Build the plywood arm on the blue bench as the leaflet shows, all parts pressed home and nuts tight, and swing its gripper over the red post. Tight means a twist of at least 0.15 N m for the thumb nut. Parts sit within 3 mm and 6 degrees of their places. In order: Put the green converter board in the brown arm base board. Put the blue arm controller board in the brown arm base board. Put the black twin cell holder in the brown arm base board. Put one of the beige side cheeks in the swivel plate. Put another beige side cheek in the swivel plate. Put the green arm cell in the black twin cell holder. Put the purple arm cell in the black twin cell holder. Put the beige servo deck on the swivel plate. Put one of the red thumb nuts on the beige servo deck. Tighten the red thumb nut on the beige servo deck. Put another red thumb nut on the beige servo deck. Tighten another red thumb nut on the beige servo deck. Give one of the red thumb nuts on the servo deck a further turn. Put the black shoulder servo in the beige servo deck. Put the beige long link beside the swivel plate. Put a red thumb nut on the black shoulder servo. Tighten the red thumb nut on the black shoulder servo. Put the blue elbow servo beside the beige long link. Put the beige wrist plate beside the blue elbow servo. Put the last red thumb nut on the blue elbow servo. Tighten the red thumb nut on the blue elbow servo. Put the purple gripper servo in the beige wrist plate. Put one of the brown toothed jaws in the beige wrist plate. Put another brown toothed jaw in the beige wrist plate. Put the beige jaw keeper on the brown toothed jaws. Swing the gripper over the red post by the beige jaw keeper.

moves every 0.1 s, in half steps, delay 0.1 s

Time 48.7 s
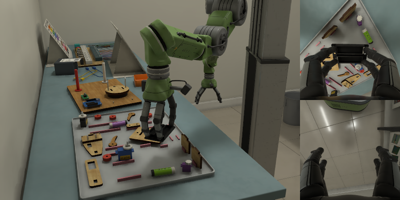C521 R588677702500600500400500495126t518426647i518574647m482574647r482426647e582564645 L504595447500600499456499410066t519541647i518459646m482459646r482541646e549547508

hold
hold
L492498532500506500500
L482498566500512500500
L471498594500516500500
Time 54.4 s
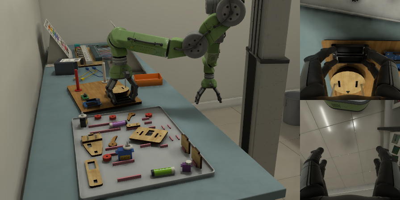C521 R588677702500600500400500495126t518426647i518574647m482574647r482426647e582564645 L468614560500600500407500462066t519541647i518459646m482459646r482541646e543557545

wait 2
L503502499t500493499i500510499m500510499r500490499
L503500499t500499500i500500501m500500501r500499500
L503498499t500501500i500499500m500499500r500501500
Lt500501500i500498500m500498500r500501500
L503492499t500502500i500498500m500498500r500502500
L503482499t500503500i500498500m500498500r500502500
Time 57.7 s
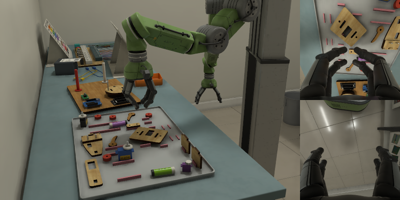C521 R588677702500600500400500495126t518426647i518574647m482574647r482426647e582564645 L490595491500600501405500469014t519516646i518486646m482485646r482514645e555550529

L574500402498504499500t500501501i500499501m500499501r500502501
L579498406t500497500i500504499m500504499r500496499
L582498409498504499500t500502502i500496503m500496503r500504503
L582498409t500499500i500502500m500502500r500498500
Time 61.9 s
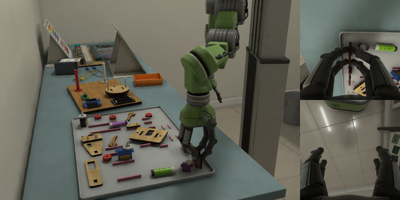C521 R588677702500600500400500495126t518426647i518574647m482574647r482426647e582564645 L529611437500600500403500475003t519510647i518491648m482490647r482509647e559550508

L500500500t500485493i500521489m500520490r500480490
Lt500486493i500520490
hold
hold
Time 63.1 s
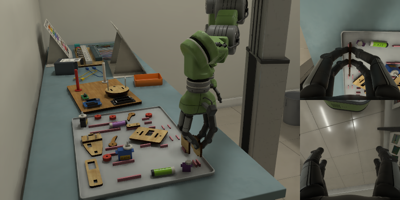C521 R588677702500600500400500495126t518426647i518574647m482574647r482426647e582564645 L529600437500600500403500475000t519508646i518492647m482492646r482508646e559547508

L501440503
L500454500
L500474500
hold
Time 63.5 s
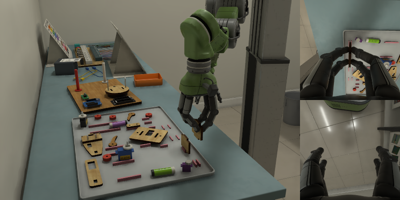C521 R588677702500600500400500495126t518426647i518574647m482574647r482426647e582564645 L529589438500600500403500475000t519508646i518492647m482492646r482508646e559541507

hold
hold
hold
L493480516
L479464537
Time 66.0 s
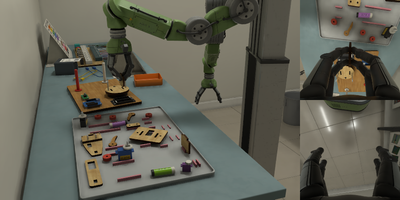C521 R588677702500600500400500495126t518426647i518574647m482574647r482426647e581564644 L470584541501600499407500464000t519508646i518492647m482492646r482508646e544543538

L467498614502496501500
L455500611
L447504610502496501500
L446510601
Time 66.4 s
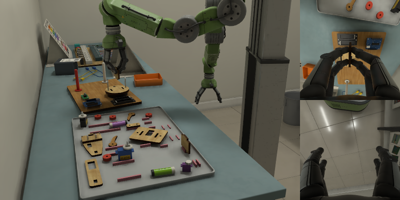C521 R588677702500600500400500495126t518426647i518574647m482574647r482426647e581564644 L462584565501600499407500462000t519508646i518492647m482492646r482508646e535542547

L460532576502498501500
L474552548
L489560519
L499554502
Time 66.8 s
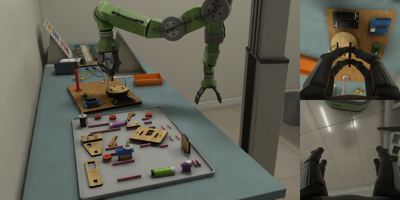C521 R588678702500600500400500495126t518426647i518574647m482574647r482426647e581564644 L454592580502600499408501461000t519508646i518492647m482492646r482508646e525542555

L502542495
L501526494
L500512496
hold
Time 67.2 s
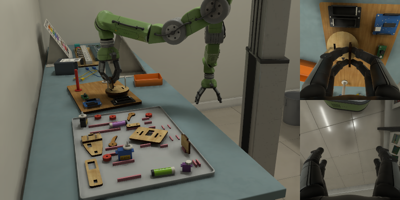C521 R588677702500600500400500495126t518426647i518574647m482574647r482426647e581564644 L454600580501600499408501461000t519508646i518492647m482492646r482508646e525545555

L501500498
hold
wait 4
L502498496
hold
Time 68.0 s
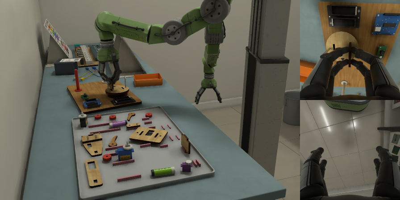C521 R588677702500600500400500495126t518426647i518574647m482574647r482426647e581564644 L454601580501600499408501461000t519508646i518492647m482492646r482508646e526545555

hold
hold
L503500493
L502502490501500498500
hold
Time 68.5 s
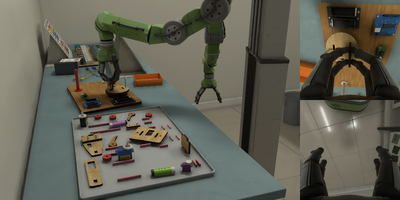C521 R588677702500600500400500495126t518426647i518574647m482574647r482426647e581564644 L454601579501600499408501461000t519508646i518492647m482492646r482508646e526546555

L502500496
hold
hold
L503498499
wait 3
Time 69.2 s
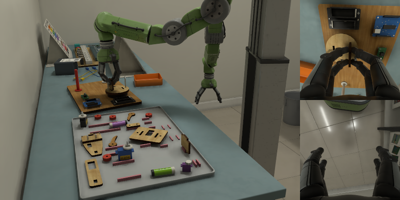C521 R588677702500600500400500495126t518426647i518574647m482574647r482426647e581564644 L454601579502600500408502461000t519508646i518492647m482492646r482508646e526546554

hold
L502500501
L502502501
L502502501
L503504499
L503506499
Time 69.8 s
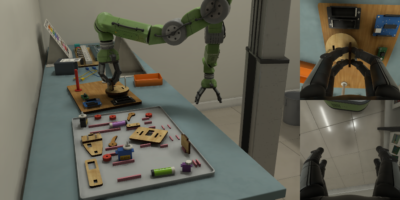C521 R588677702500600500400500495126t518426647i518574647m482574647r482426647e581564644 L454602579502600500408502461000t519508646i518492647m482492646r482508646e525546555

L503506497
L502506496
L502508496
L503506499
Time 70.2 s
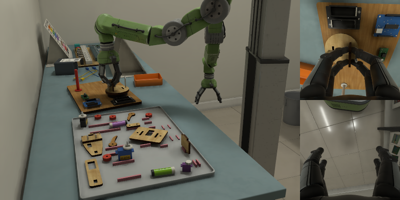C521 R588677702500600500400500495126t518426647i518574647m482574647r482426647e581564644 L454603579502600500408502461000t519508646i518492647m482492646r482508646e526546555

L503504499
hold
hold
hold
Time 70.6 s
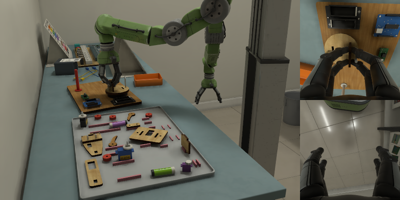C521 R588677702500600500400500495126t518426647i518574647m482574647r482426647e581564644 L454603579501600500408501461000t519508646i518492647m482492646r482508646e526546555

hold
L503502499t500494497i500511495m500510496r500490496
L503498497t499500500i500501500m500501500r500499500
Lt500501500i500499500m500499500r500501500
Lt500501500i500498500m500498500r500501500
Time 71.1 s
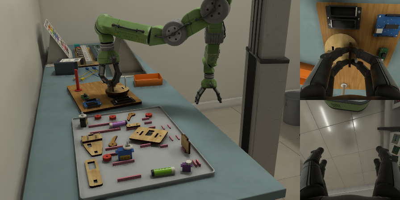C521 R588677702500600500400500495126t518426647i518574647m482574647r482426647e581564644 L454603579502600500408501461003t518510647i518491647m482491647r482509647e526546554

L503492499t500502499i500498499m500498499r500502499
L503482499t500502500i500497500m500498500r500502500
L501466498t500505500i500494500m500495500r500506500
L501454498i500495500
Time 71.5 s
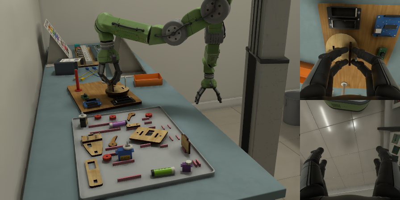C521 R588677702500600500400500495126t518426647i518574647m482574647r482426647e581564644 L454601579502600500408501461007t518512646i518488647m482488646r482511646e526546554

L501446498
L503450499
L503468499500500500500
hold
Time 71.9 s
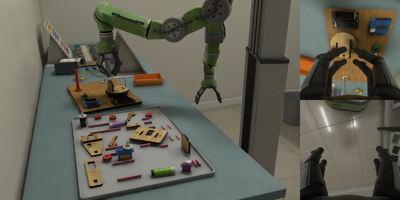C521 R588677702500600500400500495126t518426647i518574647m482574647r482426647e581564644 L454591579501600500408501461015t518515646i518484647m482484646r482516647e525543555

hold
hold
hold
L517498471t500498499i500503499m500502499r500497499
L536498439502502501500t500495498i500508497m500508497r500491497
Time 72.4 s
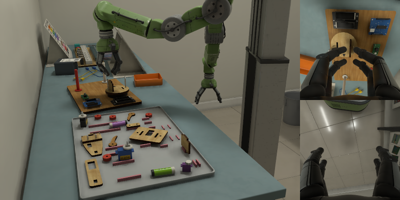C521 R588677702500600500400500495126t518426647i518574647m482574647r482426647e581564644 L454590579501600500408501461015t518515646i518484647m482484646r482516647e525542555

L552500414t500499500i500503499m500502500r500497499
L558498399500504500500t500496499i500507498m500507498r500493498
L561498392t500502502i500497502m500497502r500504502
L558500390498504499500t500502501
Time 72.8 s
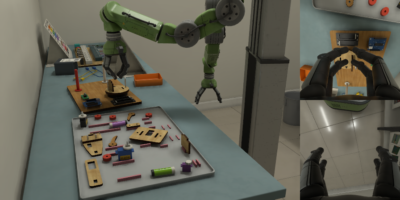C521 R588677702500600500400500495126t518426647i518574647m482574647r482426647e581564644 L465590560500600501407500463006t518512645i518490645m482489645r482510645e536547547

L547500385498504499500
L535500382499504497500t500501500
L525500380499504497500
L519500377498504499500
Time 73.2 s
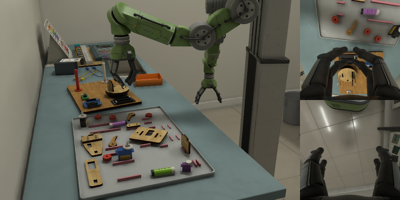C521 R588677702500600500400500495126t518426647i518574647m482574647r482426647e581564644 L474590536501600501406501466012t518514647i518486647m482486647r482514647e547548539

L521500378
L528500379498502499500
L533498381498504499500
L541498383
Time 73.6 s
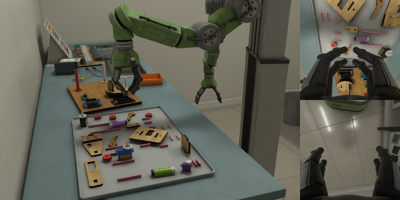C521 R588677702500600500400500495126t518426647i518574647m482574647r482426647e581564644 L478590511501600501405501468012t518514647i518486647m482486647r482514647e549547532

L550498387497502501500
L555498391497502501500
L562498394498504499500
L570498397
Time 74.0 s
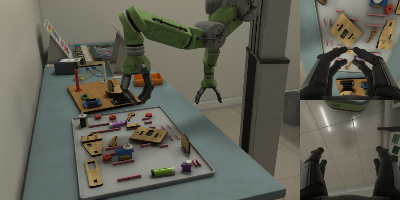C521 R588677702500600500400500495126t518426647i518574647m482574647r482426647e581564644 L489589487500600500405500470012t518514647i518486647m482486647r482514647e552545527

L575498404498502499500
L582498409497504501500
L592500425
L598504441498504499500
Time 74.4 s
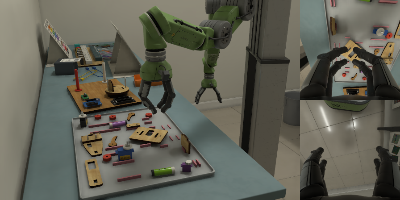C521 R588677702500600500400500495126t518426647i518574647m482574647r482426647e581564644 L505589467499600500404500472012t518514647i518486647m482486647r482514647e556544522

L595524453
L581544461
L547554477
L517550492
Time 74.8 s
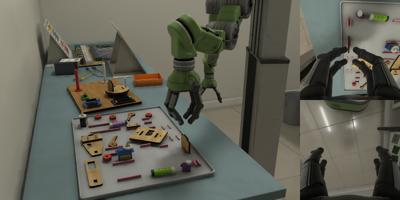C521 R588677702500600500400500495126t518426647i518574647m482574647r482426647e581564644 L523596458500600500404500474012t518514647i518486647m482486647r482514647e562546522

L502532501
hold
hold
hold
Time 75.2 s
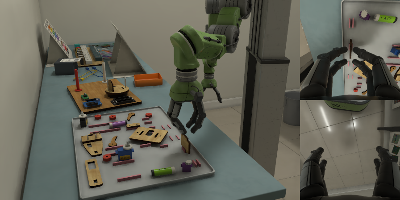C521 R588677702500600500400500495126t518426647i518574647m482574647r482426647e581564644 L524601457500600500404500474012t518514647i518486647m482486647r482514647e563549523

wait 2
L500500500
hold
L499500502
hold
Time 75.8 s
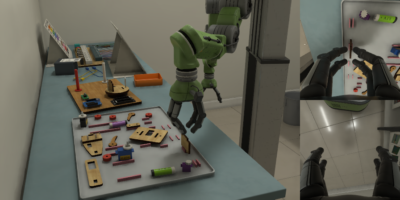C521 R588677702500600500400500495126t518426647i518574647m482574647r482426647e581564644 L524601458500600499404500474012t518514647i518486647m482486647r482514647e563549523

hold
hold
L500512500502502501500
L498524499
L499530497
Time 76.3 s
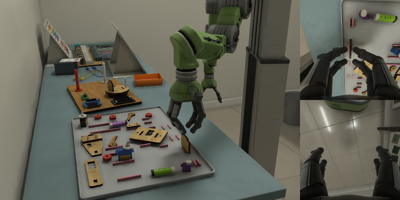C521 R588677702500600500400500495126t518426647i518574647m482574647r482426647e581564644 L524602458500600500403500474012t518514647i518486647m482486647r482514647e563549523

L498530499
L500528500
L500522500
L502518501
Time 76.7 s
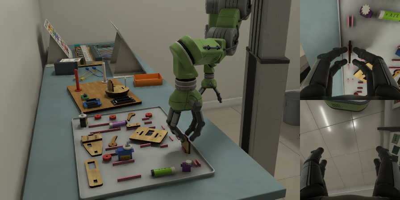C521 R588677702500600500400500495126t518426647i518574647m482574647r482426647e581564644 L523609457500600500403500475012t518514647i518486647m482486647r482514647e563551523

L502514501
hold
hold
hold
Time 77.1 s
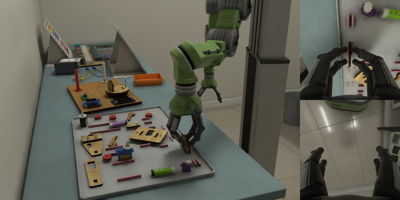C521 R588677702500600500400500495126t518426647i518574647m482574647r482426647e581564644 L523612457500600500403500474012t518514647i518486647m482486647r482514647e563552523

hold
Lt500497500i500503500m500503500r500497500
Lt500495500i500505500m500505500r500494500
Li500506500m500505500
Lt500495500i500506500m500505500r500494500
Lt500497500i500501500m500505500r500497500
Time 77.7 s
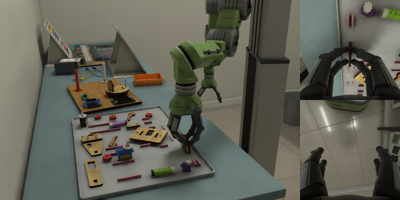C521 R588677702500600500400500495126t518426647i518574647m482574647r482426647e581564644 L523612457500600500403500474005t518510647i518490647m482489647r482510647e563552523

Lt500495498i500508497m500507497r500492497
Lt500491495i500515492m500515492r500485492
Lt500487493i500522488m500520489r500479488
Li500520489r500480489
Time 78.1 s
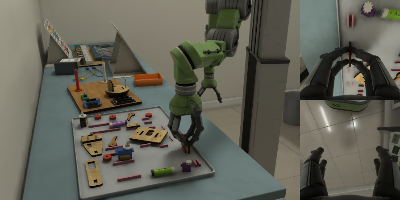C521 R588677702500600500400500495126t518426647i518574647m482574647r482426647e581564644 L523612458500600500403500475002t518509647i518491647m482491647r482509647e563552523

Li500519490
Lr500481490
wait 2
L500496500
L500492500
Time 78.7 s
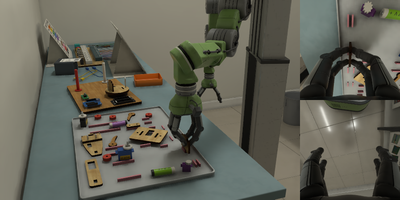C521 R588677702500600500400500495126t518426647i518574647m482574647r482426647e581564644 L523612457500600500403500474000t518508646i518492646m482492646r482508646e563552523

L502486501
L502478501
L502460501
Re500502500 L500438500e498470495
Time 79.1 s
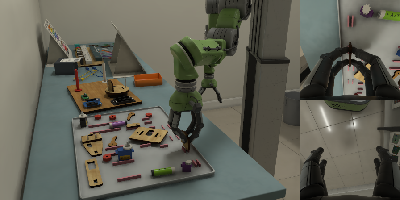C521 R588677702500600500400500495126t518426647i518574647m482574647r482426647e581564644 L523608458500600500403500475000t518508646i518492646m482492646r482508646e563551523

L500428500
L500430500
L500440500
L500454500
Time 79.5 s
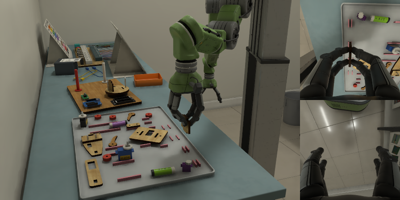C521 R588677702500600500400500495126t518426647i518574647m482574647r482426647e581564644 L523593457500600500403499474000t518508646i518492646m482492646r482508646e563545522

L502476501
hold
L500498500
hold
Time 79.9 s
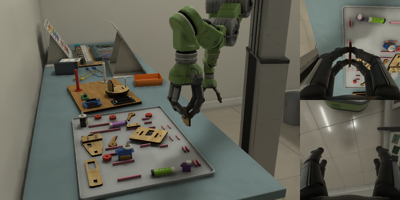C521 R588677702500600500400500495126t518426647i518574647m482574647r482426647e581564644 L523589457500600500403500474000t518508646i518492646m482492646r482508646e562542522

hold
hold
L485480509
L464464517
L429470517500498500500
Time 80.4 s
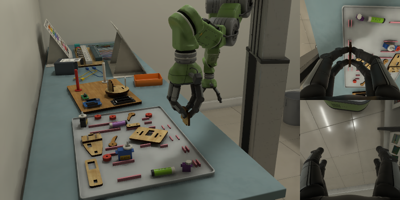C521 R588677702500600500400500495126t518426647i518574647m482574647r482426647e581564644 L522587458500600500403500474000t518508646i518492646m482492646r482508646e562542521

L401488522500496500500
L395498545
L403500571502496501500
L415498587501496503500
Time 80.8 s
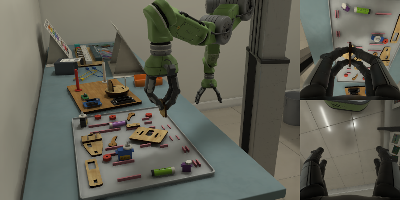C521 R588677702500600500400500495126t518426647i518574647m482574647r482426647e581564644 L504584464501600500404501473000t518508646i518492646m482492646r482508646e554540519

L422496597
L430498603499498502500
L436498605499496502500
L443500608
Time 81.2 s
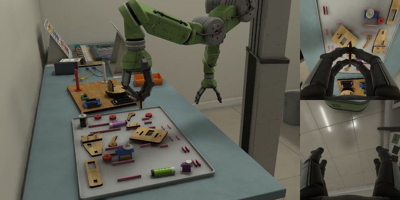C521 R588677702500600500400500495126t518426647i518574647m482574647r482426647e581564644 L486583484500600500404500471000t518508646i518492646m482492646r482508646e549541523

L449500611501496503500
L458500615
L465500618502498501500
L473500619502498501500
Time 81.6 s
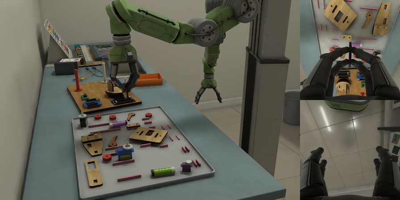C521 R588677702500600500400500495126t518426647i518574647m482574647r482426647e581564644 L475584507499600499405499468000t518508646i518492646m482492646r482508646e545543530

L479498620502496501500
L488498621
Re500502500 L496500623502496501500e500500535
L505500622e504498535
